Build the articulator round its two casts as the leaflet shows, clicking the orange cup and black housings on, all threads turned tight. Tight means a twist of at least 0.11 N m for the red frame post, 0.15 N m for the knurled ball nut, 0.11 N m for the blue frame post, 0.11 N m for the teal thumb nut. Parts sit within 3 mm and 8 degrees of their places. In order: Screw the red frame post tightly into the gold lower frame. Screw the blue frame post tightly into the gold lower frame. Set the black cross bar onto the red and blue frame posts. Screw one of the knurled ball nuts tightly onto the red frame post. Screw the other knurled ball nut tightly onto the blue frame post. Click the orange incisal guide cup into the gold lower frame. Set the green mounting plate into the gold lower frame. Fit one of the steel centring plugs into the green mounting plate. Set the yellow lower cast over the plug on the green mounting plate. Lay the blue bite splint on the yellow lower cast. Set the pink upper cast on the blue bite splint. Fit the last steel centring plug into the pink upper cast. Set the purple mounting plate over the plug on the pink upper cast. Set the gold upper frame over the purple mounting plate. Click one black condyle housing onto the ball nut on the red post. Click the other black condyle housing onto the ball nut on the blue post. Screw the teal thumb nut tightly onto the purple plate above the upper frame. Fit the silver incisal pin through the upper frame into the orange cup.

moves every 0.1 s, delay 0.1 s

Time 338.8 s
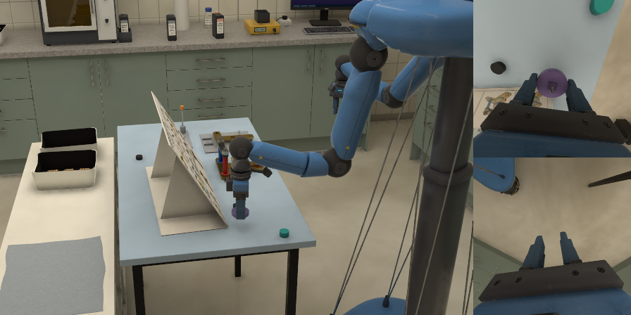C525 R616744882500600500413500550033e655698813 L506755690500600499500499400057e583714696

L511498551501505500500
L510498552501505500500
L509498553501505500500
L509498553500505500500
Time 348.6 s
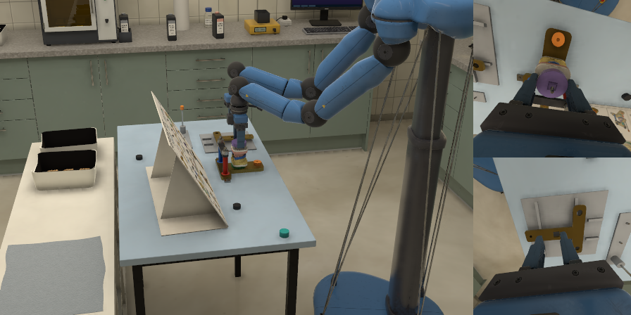C525 R501744854500600500404500473033e577698835 L504740792500600500510500400057e569692748

L501499500500543500500
L500499500500548500500
L500499500500551500500
L500499500499550500500
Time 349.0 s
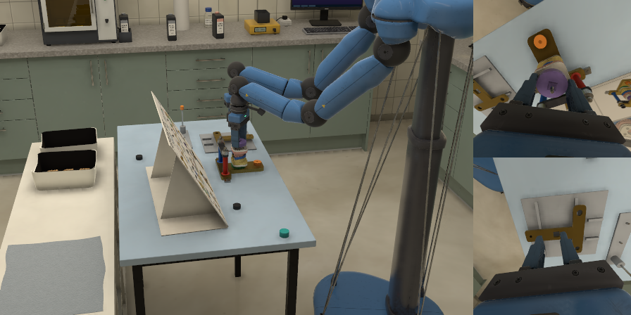C525 R501744854500600500404500473033e577698835 L504740792500600500442501419057e569691748

L500500500499546500500
L500500500500541500500
L500499500500532500500
L501499500500523500500
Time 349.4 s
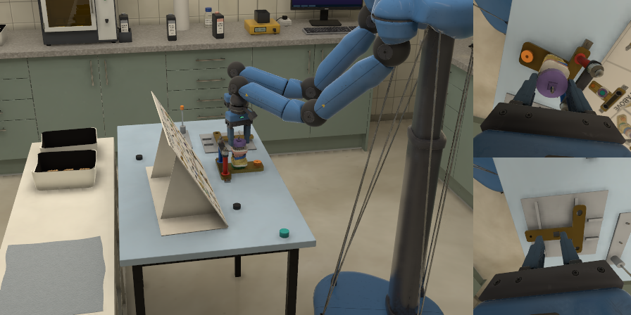C525 R501744854500600500404500473033e577698835 L503740792500600500405500468057e569691748

L501499500500512500500
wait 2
L500500500500500500500
hold
L500501500
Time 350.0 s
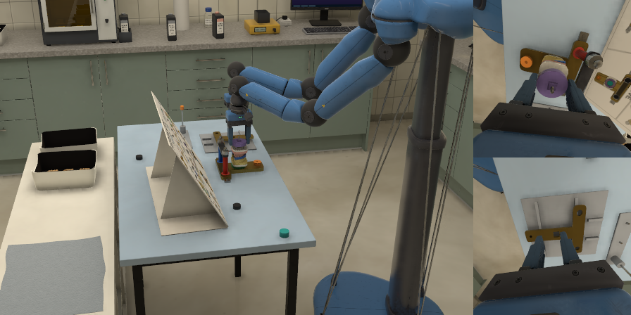C525 R501744854500600500404500473033e577698835 L504740792500600500402500478057e569691748

L500503500
L500504499
L501505499
L501505500
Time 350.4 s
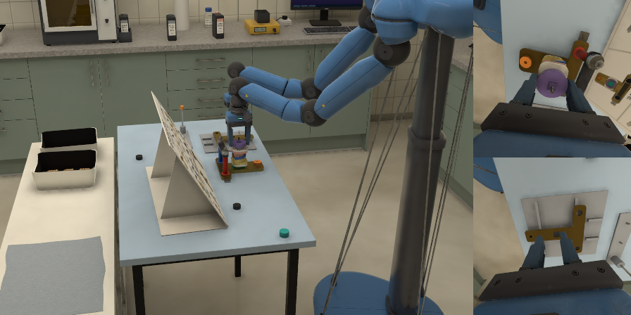C525 R501744854500600500404500473033e577698835 L503742792500600500402500478057e569691748

L501505500
hold
hold
hold
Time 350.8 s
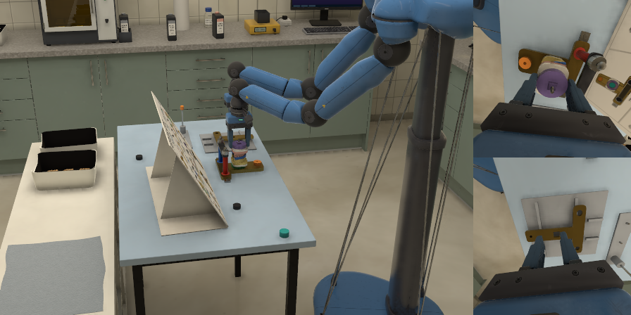C525 R501744854500600500404500473033e577698835 L504743792500600500402500478057e570692748

L500500500500500500500
hold
hold
L500500500
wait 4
R500500500500500500517 L500500500500500500510
hold
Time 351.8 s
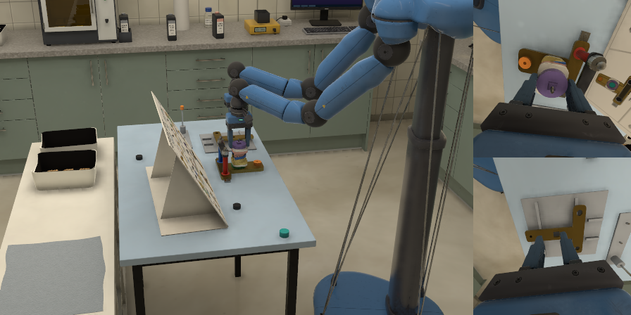C525 R501744854500600500404500473033e577698835 L504743792500600500402500478057e570692748

hold
hold
hold
hold
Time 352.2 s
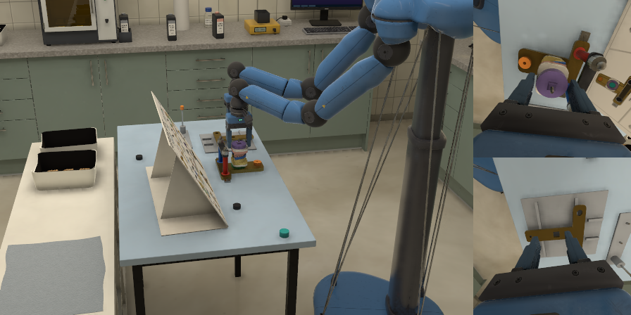C525 R501744854500600500404500473050e577698835 L503743792500600500402500478067e570692748

R500499500500499500500 L501498500
R499501501500494500500 L501493500
R497503501500487500500 L500487499500500499500
R496504502500479500500 L499483494500499499500
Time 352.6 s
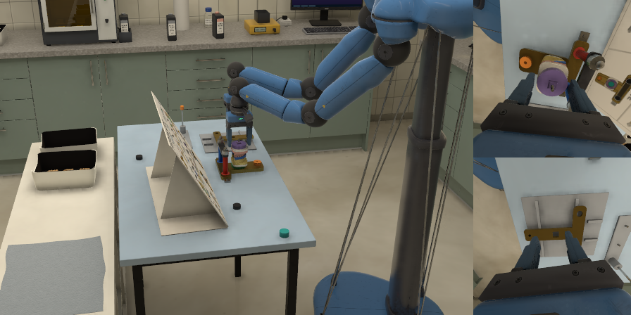C525 R500745855500600500407500463050e577698835 L504740792500600500402500478067e569691748

R494506503500473500500 L497482488500498500500
R493507503500468500500 L496485479500496500500
R492507503500463500500 L494489471500494500500
R491508504500461500500 L492496463500492500500
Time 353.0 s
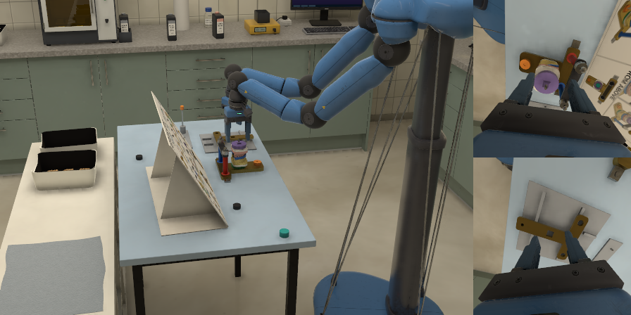C525 R497748856500600500435500424050e574696836 L502733784500600500404500472067e569693744

R491509504500461500500 L491502458500491500500
R491508504500463501500 L490509456499491499500
R493507503500466501500 L490515456499491499500
R494505503500470500500 L491516459500491500500
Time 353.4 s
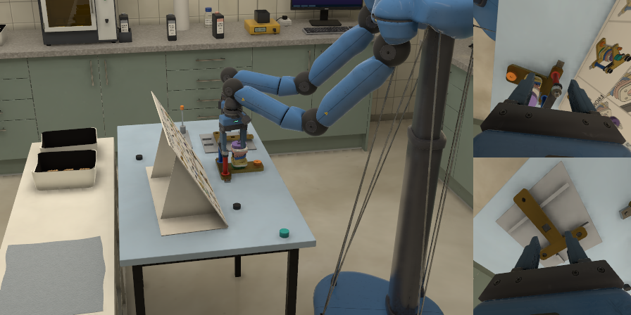C525 R494751858500600500480500402050e571693837 L497736767501600500408501461067e569695737

R495505503500476500500 L492515463500492501500
R496503502500482501500 L493512469500493501500
R497502501500487501500 L495510475500494500500
L496507481499496500500
